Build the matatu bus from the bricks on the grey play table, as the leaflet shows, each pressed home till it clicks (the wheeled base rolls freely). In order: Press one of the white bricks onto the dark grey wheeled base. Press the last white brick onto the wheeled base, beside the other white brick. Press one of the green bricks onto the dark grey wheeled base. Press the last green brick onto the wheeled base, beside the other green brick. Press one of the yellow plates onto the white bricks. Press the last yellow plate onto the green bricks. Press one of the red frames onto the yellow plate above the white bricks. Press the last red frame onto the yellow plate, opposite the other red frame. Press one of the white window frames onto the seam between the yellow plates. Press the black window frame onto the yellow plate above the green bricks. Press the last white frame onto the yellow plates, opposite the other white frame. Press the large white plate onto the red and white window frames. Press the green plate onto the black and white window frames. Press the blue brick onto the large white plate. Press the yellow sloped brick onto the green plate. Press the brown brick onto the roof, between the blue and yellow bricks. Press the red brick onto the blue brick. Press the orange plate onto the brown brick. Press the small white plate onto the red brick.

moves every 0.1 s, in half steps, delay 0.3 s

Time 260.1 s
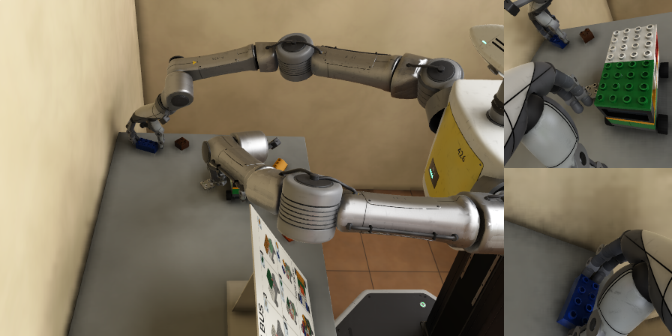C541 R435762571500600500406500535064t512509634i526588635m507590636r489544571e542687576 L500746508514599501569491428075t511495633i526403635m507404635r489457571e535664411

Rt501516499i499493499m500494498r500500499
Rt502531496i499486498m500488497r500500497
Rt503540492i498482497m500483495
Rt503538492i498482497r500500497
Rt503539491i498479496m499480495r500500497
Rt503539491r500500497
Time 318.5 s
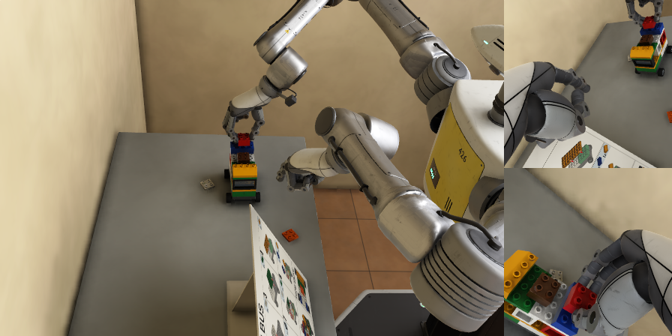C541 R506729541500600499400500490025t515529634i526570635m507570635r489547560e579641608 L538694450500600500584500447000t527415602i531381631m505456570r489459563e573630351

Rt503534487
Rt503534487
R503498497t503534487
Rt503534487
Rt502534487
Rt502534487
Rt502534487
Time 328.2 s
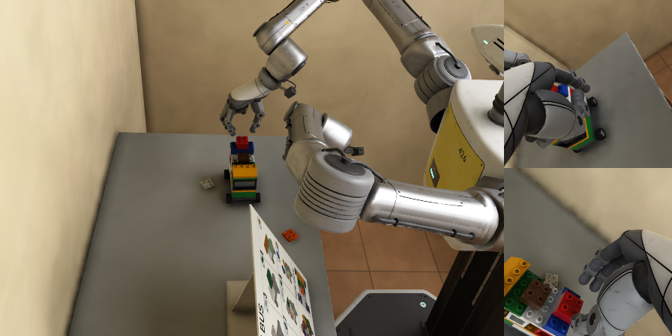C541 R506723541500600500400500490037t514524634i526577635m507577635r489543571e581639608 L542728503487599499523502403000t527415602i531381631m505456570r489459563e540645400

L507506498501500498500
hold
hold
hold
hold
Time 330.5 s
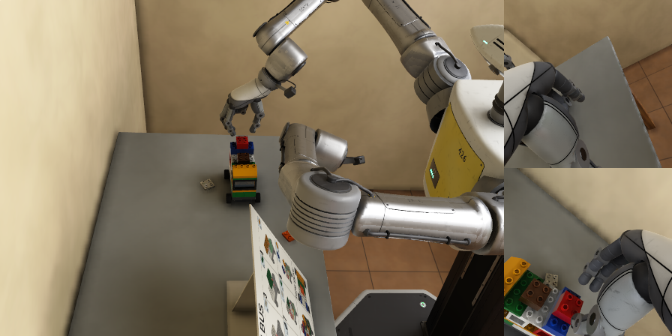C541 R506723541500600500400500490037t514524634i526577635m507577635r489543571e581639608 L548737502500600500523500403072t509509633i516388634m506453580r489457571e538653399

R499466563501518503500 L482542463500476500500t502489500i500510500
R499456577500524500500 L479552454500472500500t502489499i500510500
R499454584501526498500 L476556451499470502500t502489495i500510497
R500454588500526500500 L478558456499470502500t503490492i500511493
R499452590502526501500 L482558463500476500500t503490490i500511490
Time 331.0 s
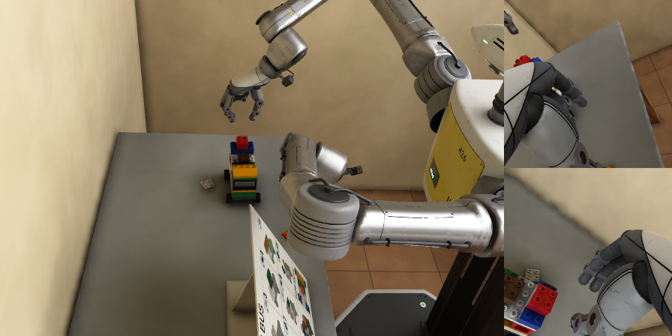C541 R506718553499600500400499501037t514524634i526577635m507577635r489543571e587639611 L545744496501600500536500407054t511497634i516400636m506453580r489456571e537656396

R499452592502526501500 L489548474499484502500t502491493i500510491
R497452589502526501500 L494534486499492502500t501497496i500504495
R498452587500526500500 L499520496i500504498
R499454584500526500500
R499462569502522501500 Lt500499500
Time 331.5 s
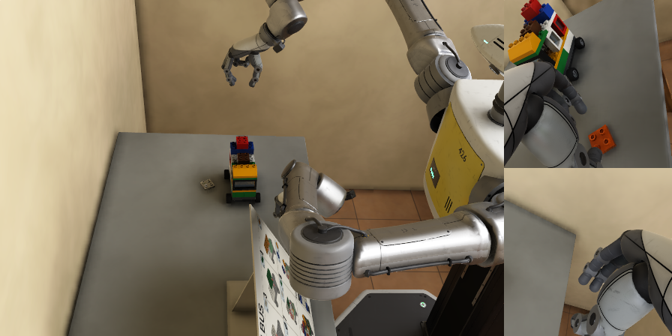C541 R505706577499600500403500526037t514524634i526577635m507577635r489543571e602640617 L540759487500600500555500416029t515480623i516418625m506453580r489456571e538670388

R500472548502516501500 Lt500498500
R500484525503508499500 Lt500500501i500502500
Lt500497500i501505499m500500499r500500499
R503496499 Lt500500499i500500499m500501500r500500501
Lt500501500i500499500
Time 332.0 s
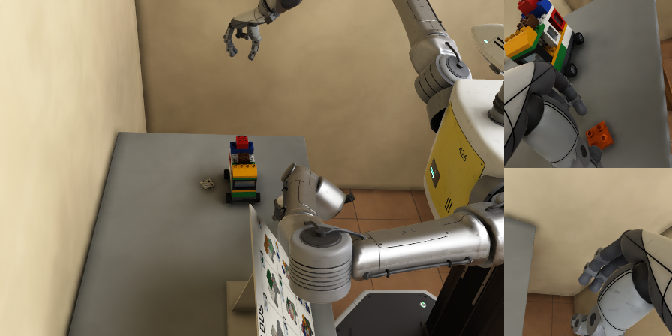C541 R504696596500600499410500544037t514524634i526577635m507577635r489543571e608641619 L540761487500600500555500417028t515480622i517420624m506453580r489456571e538673388

Lt500499500m500500501r500500501
L501506496
L499518496502498501500
R501498498 L501524496
L501520496
L503514499
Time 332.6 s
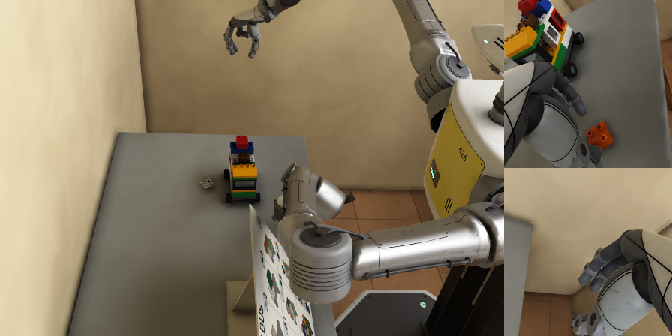C541 R504696596500600500410500544037t514524634i526577635m507577635r489543571e608641619 L540761487500600500555500417026t515480622i517421624m506453580r489457572e538673388

hold
L503502499
hold
hold
hold
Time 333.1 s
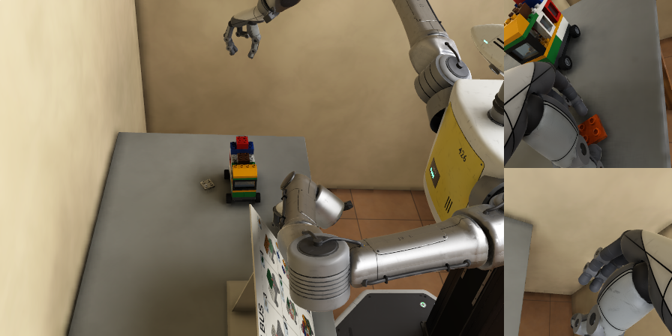C541 R504696597500600500410500544037t514524634i526577635m507577635r489543571e608641619 L540766486500600500556500417025t515478622i517421624m506453580r489457572e538678388

L501498498t500496500i500504500
Lt501495500i501505500
Lt501495500i501505500
Lt501495500i501505500
Lt501495500i500505500
Lt501495500i500505500
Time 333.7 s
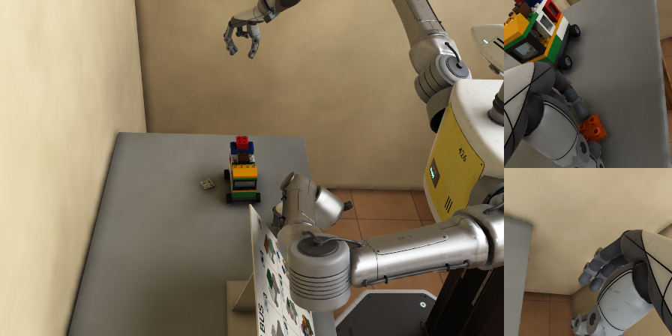C541 R504696596500600500410500544037t514524634i526577635m507577635r489543571e608641619 L539766486500600501556500417020t516475622i517425624m506453580r489457572e538678388

Lt501495500i500505500
Lt500498499i500502499
Lt501495498i501504498m500500498r500500498
Lt500493498i501507497m500500496r500500497
Lt500492498i501508497r500500497
Lt500491498m500500497r500500497
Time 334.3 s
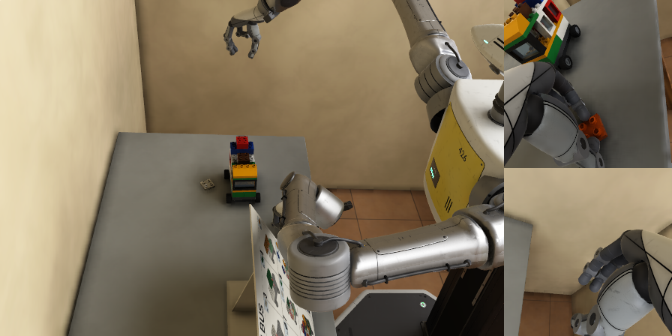C541 R504696596500600500410500544037t514524634i526577635m507577635r489543571e608641619 L539766486500600501556500417013t516470623i518429624m506453580r489457572e538678388

L503496499t501491497m500500497r500500497
L503486499499496502500t501491497m500500497r500500497
L500472500499490502500t501491497m500500497r500500497
L499450504500482500500t501491498m500500497r500500497
L495434509500474500500
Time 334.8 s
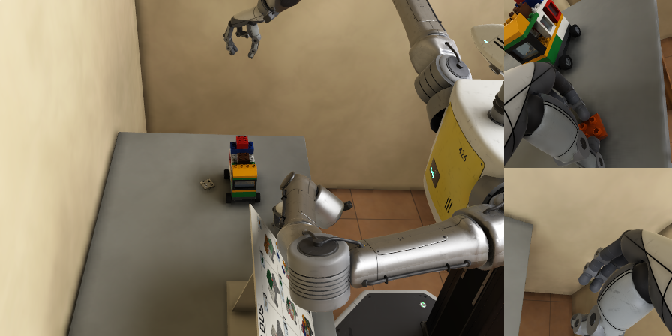C541 R504696596500600500410500544037t514524634i526577635m507577635r489543571e608641619 L539766486500600501556500417013t516470623i518429624m507453575r489456567e538678388

L488424519500470500500t501492498i502509497m500500497r500499497
L481420528500468500500
L475418534500466500500t500492497m500499497
L474418536500466500500t501491498r500499499
L474420538499466502500t501491498
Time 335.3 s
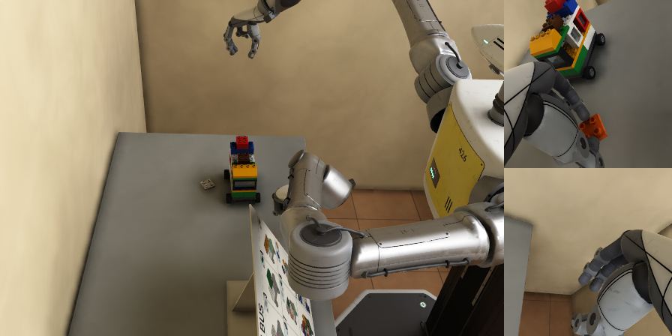C541 R504696596500600500410500544037t514524634i526577635m507577635r489543571e608641619 L538752489500600500571501429013t516470623i518429624m507453571r489456563e537671390

L473424540499466502500
L467436546500466500500t501491497m500499499r499499499
L461454553500466500500
L456474562499466502500
L449490568501466503500
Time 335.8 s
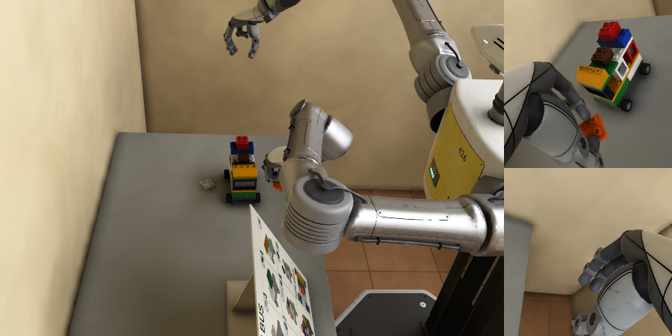C541 R504696596500600500410500544037t514524634i526577635m507577635r489543571e608641619 L530731499500600500589501455013t516470623i519429624m507452568r489455561e536658404

L446496571501466503500
L448500572501466503500
L453506563501468503500
L461512551501470503500
L475516532501478503500
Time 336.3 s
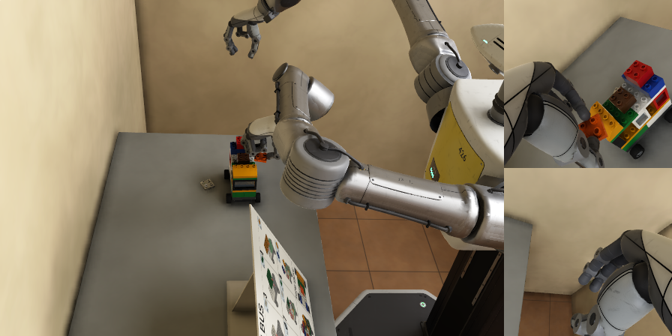C541 R504696597500600500410500544037t514524634i526577635m507577635r489543571e608641619 L517724516500600500599500486013t516470623i519429624m507451567r488454560e537656427

L487516515501486503500
hold
L501502498501498503500
L503500499501500503500
hold
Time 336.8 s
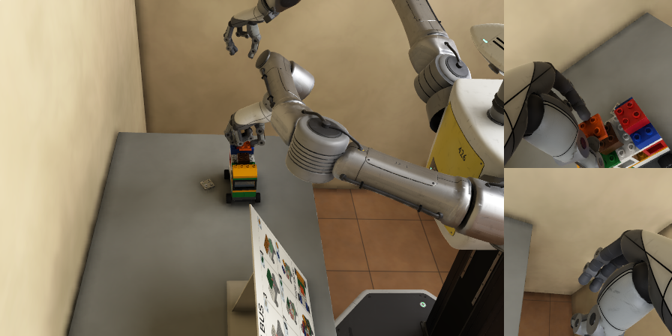C541 R504696597500600500410500544037t514524634i526577635m507577635r489543571e608641619 L508727529500600500599500510013t516470623i519429624m507451567r488454560e540660445

hold
hold
L501502496
L501510496502500501500
L501518496504498501500
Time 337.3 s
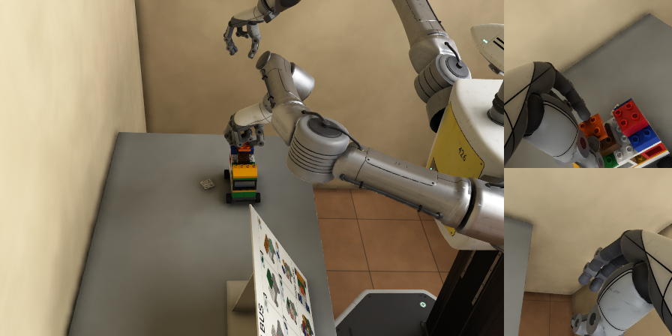C541 R504696597500600500410500544037t514524634i526577635m507577635r489543571e608641619 L508728529499600501599501511013t516470623i519429624m507451567r488454560e540660445

L501522496503498503500
L503520497503498503500
L503514497
L503506497502500501500
hold
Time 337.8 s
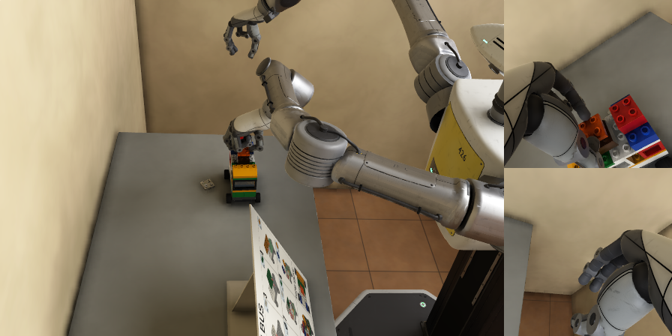C541 R504696596500600500410500544037t514524634i526577635m507577635r489543571e608641619 L507732529497600503599502512013t516470623i519429624m507451567r488454560e540662445

hold
L503500499
L503502499500498500500
hold
L505500497
L503500497
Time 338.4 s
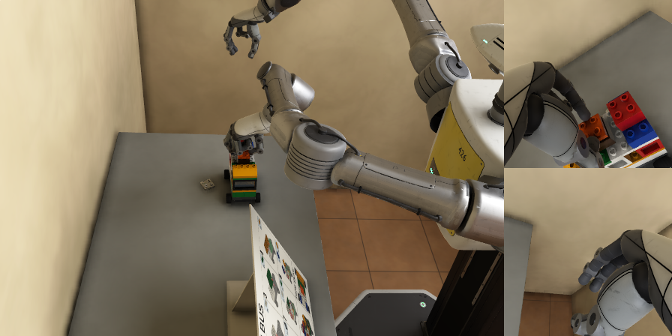C541 R504696596500600500410500544037t514524634i526577635m507577635r489543571e608641619 L507734529497600504599502512013t516470623i519429624m507451567r488454560e540664444

L499500497
hold
L503500499
L503504499
L503510499
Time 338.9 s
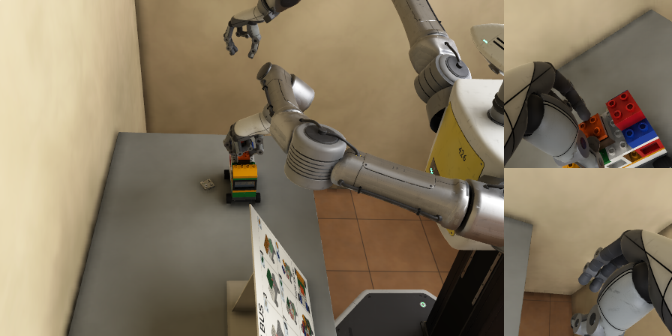C541 R504696596500600500410500544037t514524634i526577635m507577635r489543571e608641619 L507735528497600504599502513013t516470622i519429624m507451567r488454560e540664445

L503516497
L503518497
L503516499
hold
L503504499
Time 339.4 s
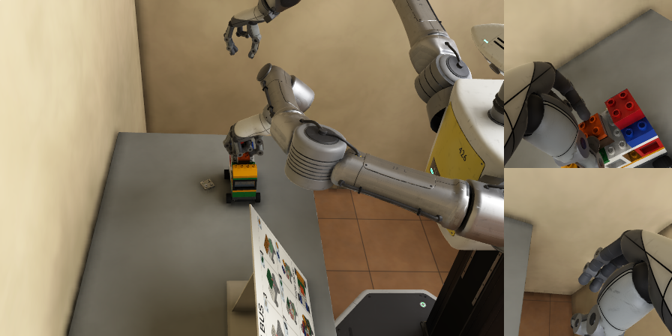C541 R504696596500600500410500544037t514524634i526577635m507577635r489543571e608641619 L507736528497600504599503513014t516470622i519429624m507451567r488454560e540665445

L503498499
L503496499
hold
L503498497
hold
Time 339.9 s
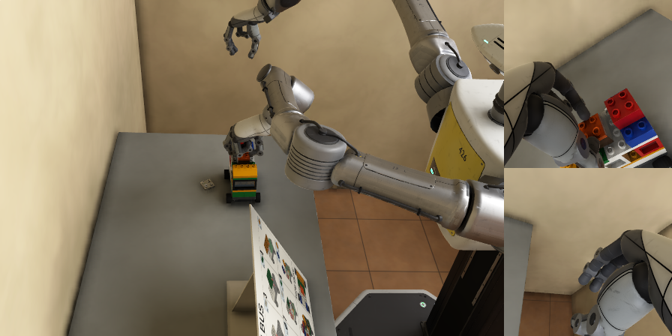C541 R504696597500600500410500544037t514524634i526577635m507577635r489543571e608641619 L507736529497600504599502513014t516470622i519429623m507451567r488454560e540665445

hold
hold
Lt502493498i500506498
Lt501498499i500502499
Lt500501500i500499500
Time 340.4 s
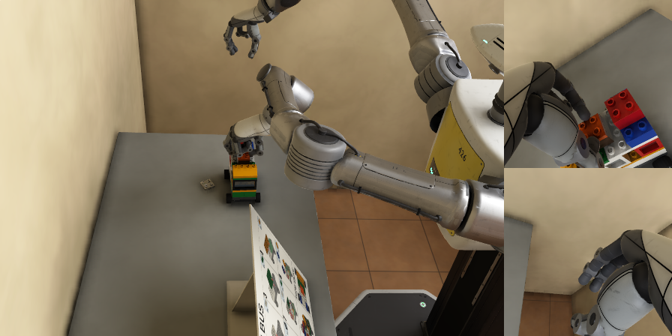C541 R504696596500600500410500544037t514524634i526577635m507577635r489543571e608641619 L507736529497600504599502513014t516470622i519429624m507451567r488454560e540664445

hold
Lt500502500i500499500
Li500498500
Lt500504500i500496500
Lt499504500i499494500m500501504r500501503
Li499496500m500501506r501502506
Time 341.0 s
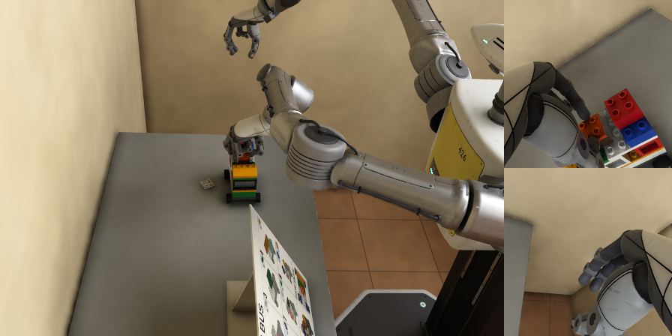C541 R504696597500600500410500544037t514524634i526577635m507577635r489543571e608641619 L507736529497600504599502513015t516471622i518428624m507451567r488454560e540664445

Lm500501506r501502508
L503496497m500500507r501502507
L503484497m500500506r500501505
L503468499m500501505
L503460499m500501503
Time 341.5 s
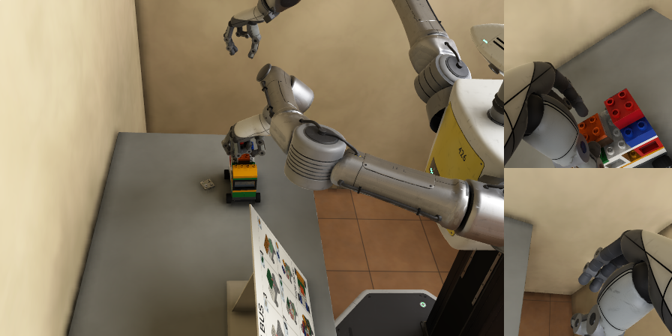C541 R504696597500600500410500544037t514524634i526577635m507577635r489543571e608641619 L507736529497600503599502513022t515475622i517423624m507452573r489456567e540664445

L501456498r500500501
L501456498m500500501
L501464496
L503480497
L503492499
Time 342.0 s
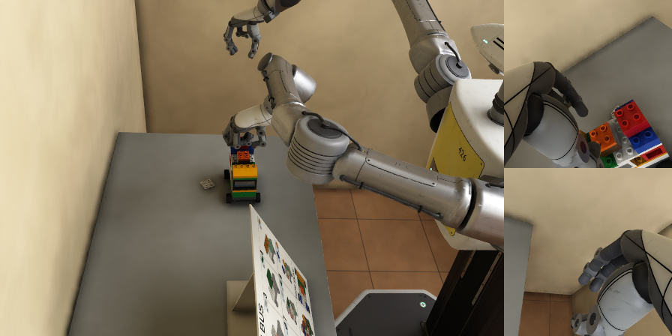C541 R504696597500600500410500544037t514524634i526577635m507577635r489543571e608641619 L507727529497600504599502513021t515476622i517423624m507453580r489457571e540660444

hold
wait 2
Rt499497501i499505501m500496498
Rt498486502i497517502m499482486
Rt496475501i494526501m499472466
Rt496472499i493525499m500475456
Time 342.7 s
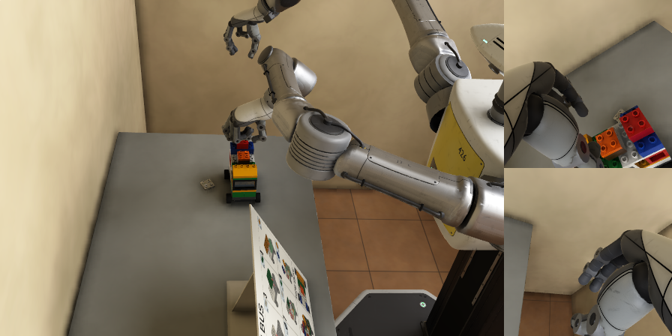C541 R504696597500600500410500544037t514524634i526577635m507577635r489543571e608641619 L507724528497600503599502513021t515476622i517423624m507453580r489457571e540657444

Rt497479497i494519497m501488465
Ri496510497m501498479
Rm501500491
Rm500500495
Rt500499500
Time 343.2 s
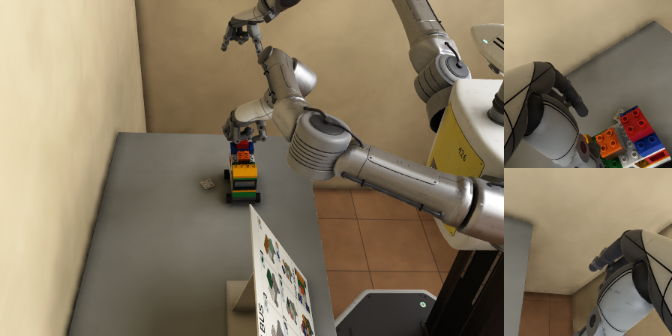C541 R504696596500600500410500544069t509493634i518610635m506547587r489543571e608641619 L507724528497600503599502513021t515476622i517423624m507453580r489457571e540657444

Lt501491502i499489503m500500506r500500501
Lt505467503i501462504m498489534r500501517
Lt510441494i506439493m497442555r496473551
Lt512435481i508443484m498395532r493417551
Lt510451477i509461478m500394495r492394520
Li507482486m502435474r495412482
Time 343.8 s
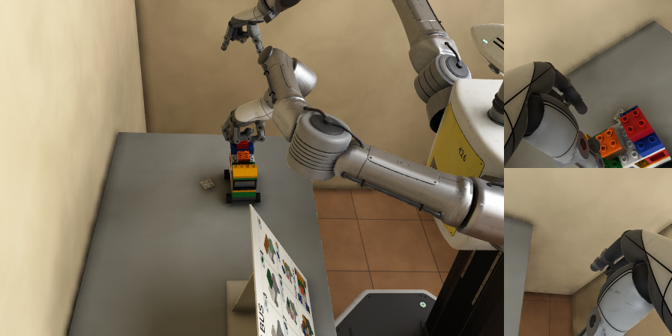C541 R504696597500600500410500544072t509490633i516610635m506547580r489543571e608641619 L507724528497600503599502513020t516471624i517417626m507453584r489457572e540657444

Li504494495m501488492r499468484
Lt500499499i502504504m500510507r500494494
Lt499504500i502512511m500560523r502524515
Lt499509500i503524518m501604493r505580512
Lt498514498i502527518m501600450r508606472
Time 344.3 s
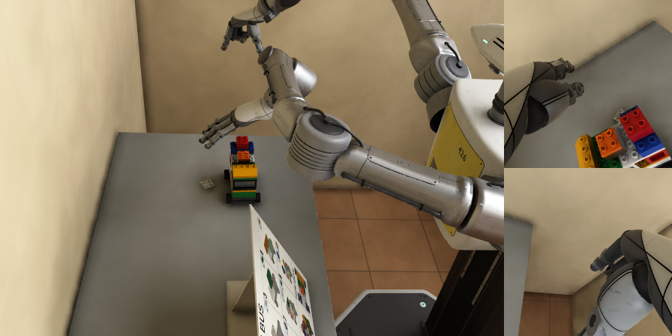C541 R504696597500600500410500544072t509490633i516610635m506547580r489543571e608641619 L507724528497600503599502513041t529399605i528347607m505337614r481350612e540657444

Lt498513498i501520512m499557434r506580437
Lt499509499i500511506m499513456
Lt499505500i500505502m501500486
Lm501500495r500499493
R503494497t500503501i500499500 L503496497
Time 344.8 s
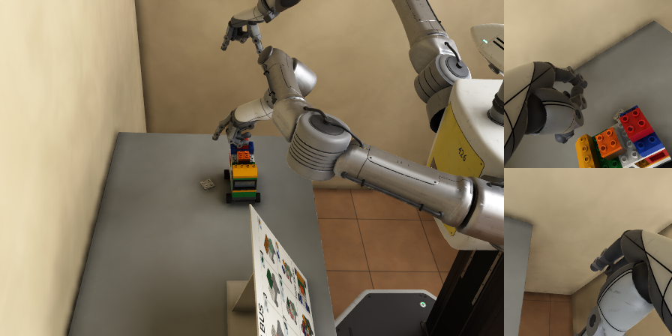C541 R504696597500600500410500544072t509490633i516610635m506547580r489543571e608641619 L507724528497600504599502513000t528408603i531374627m505454597r488448609e540657444

R503482497t501506501i500496501 L508490496m500500498
R503466499t502509501i500493500 L517484493501502504500
R501448496497504501500t502510500i500493499e495488494 L539480481498506512500
R500440492494506500500t502509500e492484491 L564482470497508518500
R497454484490512499500t502509498i500494499 L585488462493510523500
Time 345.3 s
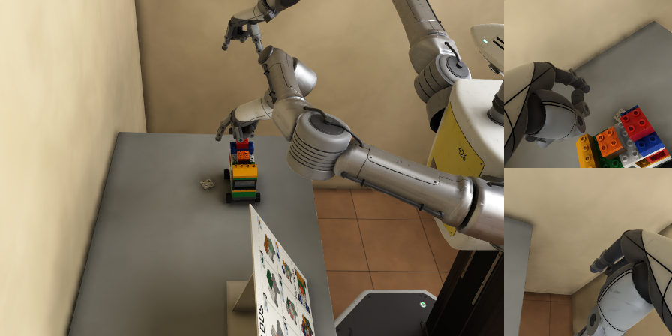C541 R504695596500600500410500544067t509493634i516605636m506547580r489543571e608641619 L508723528497600504599502513000t527415602i531382631m506456571r489459563e540657444

R492478479484518499500t502509495i500493496 L597498457492510527500e509470505
R488498477480522498500t503510492i500490493 L597506459490510526500e511478518
R485510474478526497500t503510490i500490490 L587514462491510522500e513484527
R485512474475528499500t502510493i500490492 L566530470493508517500e511502533
R486512472478528497500t501503496i500496495 L541546481495504511500e512510542
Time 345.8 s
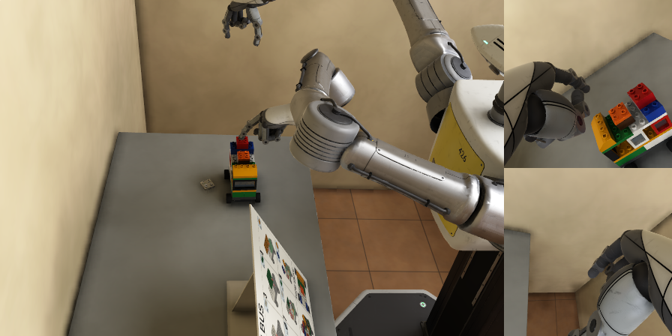C541 R503684594500600492414504552046t512508632i517594635m506547580r489543571e606638617 L525720520479598501598521505000t527415602i531382631m505456570r489459563e541648441

R487512475478528497500t500501499i500496498 L522562490e514512544
R487512475478528497500 L508570496497500501500
R487512475478528495500t500501500 L503574499
R485510474480528496500t500502500 L503574499
R485510474480528496500t500500501 L503570499
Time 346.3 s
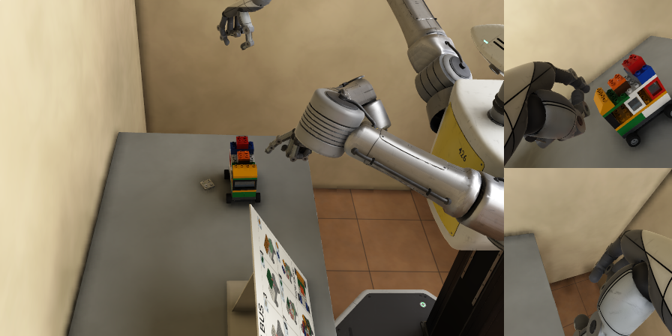C541 R498687586498596471430519569029t514519622i517582624m506547580r489543571e599636615 L539730514466594498594534498000t527415602i531382631m505456570r489459563e545647450

R486510477480528496500t500503500i501495499m500500499 L503564499e492564506
R488512477481530494500t500500499i500499500m501500500 L503548499e489562495
R488514477483530495500t500500499i500499500m501500500 L503532497e494544494
R486512477483530493500t500506499i500496499m500500499r500500499e473502487 L503514497e497526497
R488510479483530493500t500502500i500502500m499500500r500500501 L503502499
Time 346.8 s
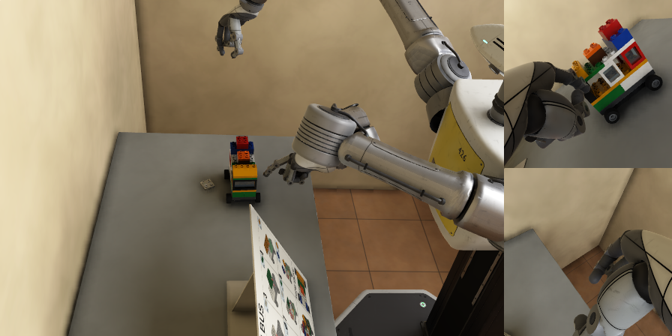C541 R493691579491588454452537580027t515520623i517579623m506547580r489543571e593636612 L539750514466594497594534497000t527415602i531382631m505456570r489459563e544661455

R488510477483530493500
R488514479483530493500m500500501r500500501
R488514479485530493500
R489514482485532493500
R489514480486532491500
